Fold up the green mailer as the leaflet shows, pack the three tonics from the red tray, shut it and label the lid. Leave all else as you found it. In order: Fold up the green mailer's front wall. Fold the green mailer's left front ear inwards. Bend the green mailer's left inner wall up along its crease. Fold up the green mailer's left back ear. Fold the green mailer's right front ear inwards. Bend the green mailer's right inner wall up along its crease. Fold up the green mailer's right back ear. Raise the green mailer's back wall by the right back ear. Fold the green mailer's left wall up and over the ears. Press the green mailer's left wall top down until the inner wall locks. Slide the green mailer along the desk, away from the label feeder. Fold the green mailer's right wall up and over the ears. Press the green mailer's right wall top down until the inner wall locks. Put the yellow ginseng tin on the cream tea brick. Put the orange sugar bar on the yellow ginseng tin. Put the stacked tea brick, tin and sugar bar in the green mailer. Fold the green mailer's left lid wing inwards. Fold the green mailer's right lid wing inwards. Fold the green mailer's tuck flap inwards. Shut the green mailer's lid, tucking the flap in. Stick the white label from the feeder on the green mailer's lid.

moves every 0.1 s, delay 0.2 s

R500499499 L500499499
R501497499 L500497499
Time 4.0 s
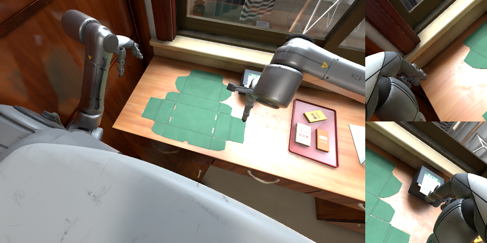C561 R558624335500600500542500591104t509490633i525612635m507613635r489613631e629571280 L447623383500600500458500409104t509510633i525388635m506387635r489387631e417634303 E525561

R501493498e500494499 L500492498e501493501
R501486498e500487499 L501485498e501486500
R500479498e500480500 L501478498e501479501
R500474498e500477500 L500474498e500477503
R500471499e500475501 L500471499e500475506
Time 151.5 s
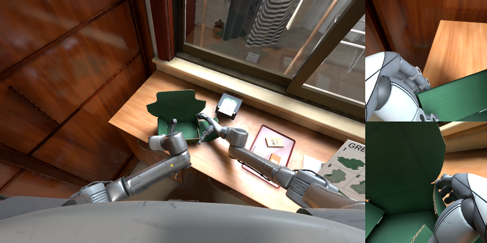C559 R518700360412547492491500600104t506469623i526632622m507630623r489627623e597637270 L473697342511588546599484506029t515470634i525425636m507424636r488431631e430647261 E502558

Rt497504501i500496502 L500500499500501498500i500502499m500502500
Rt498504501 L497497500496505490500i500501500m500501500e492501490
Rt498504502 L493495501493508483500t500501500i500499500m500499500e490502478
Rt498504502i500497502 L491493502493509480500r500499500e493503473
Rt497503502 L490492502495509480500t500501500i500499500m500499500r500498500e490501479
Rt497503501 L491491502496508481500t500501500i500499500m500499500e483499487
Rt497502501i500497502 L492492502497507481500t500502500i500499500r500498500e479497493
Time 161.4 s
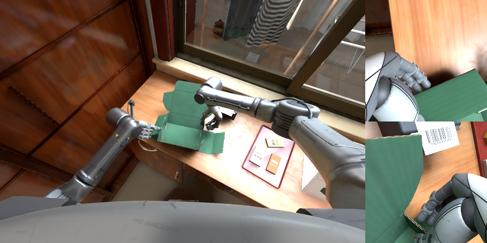C559 R531695364452583472587547488016t516534634i525564636m506568635r489568631e584607315 L464689350581557514559421485067t512491634i525408635m507407636r489406631e408643255 E502558

Rt501505500i500493499m500495500r500495500
Rm500495500r500495500
Rt500500499i500499500m500495500r500495500
Rt500499500m500495500r500495500
R500499499m500495500r500495500
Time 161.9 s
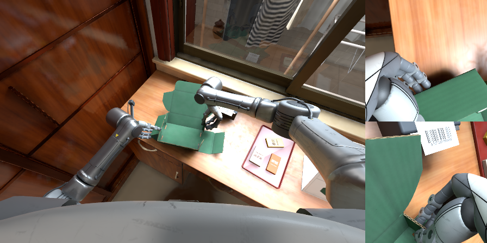C559 R532695364452583472587547488004t517539635i526558636m506560635r489560631e584607315 L464689350581557514559421485067t512491634i525408635m507407636r489406631e408643255 E502558

Rt502519494i497489496m500496498r500494500
Rt504535484i496480491m499493495
Rt506544475i494474486m499490492
Rt505541477m499489493r500492496
Rt505540477i498473485
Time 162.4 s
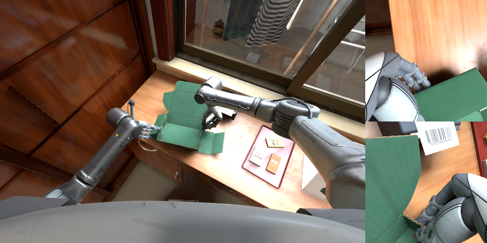C559 R532695364452583472588547488000t517543633i521557635m506556634r489554632e584607315 L464689350581557514559421485067t512491634i525408635m507407636r489406631e408643255 E502558

Rt505540477i495474486r501491496
Rt505540477i495475487r501492496 Lm500501499
Rt505540477m501491495
Rt504540477
Rt504540477i495475486
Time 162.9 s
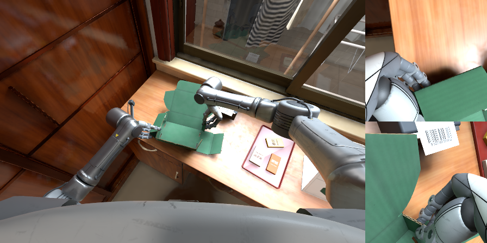C559 R532695364452583472588547488000t517542633i524556635m505555633r489553632e584607315 L464689350581557514559421485067t512491634i525408635m507407635r489406631e408643255 E502558

Rt504540477
Rt504540477
R500498497504500499500t504540477i495476487
R499498493511500497500t504540477e515501494
R499498489515500496500t504540477m498491496
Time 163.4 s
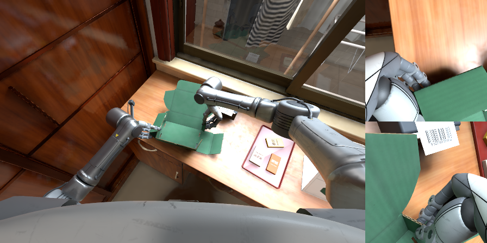C559 R532695364453584474588546489000t517542634i525556635m508556634r489553632e585607315 L464689350581557514559421485067t512491634i525408635m507407635r489406631e408643254 E502558

R498498488516500497500t504540477 Lm500501501
R498499489517501497500t504540478
R497500489517501497500t504540477
R497500489516500497500t504540477e508518481
R497501488516500497500t503540477e504525475
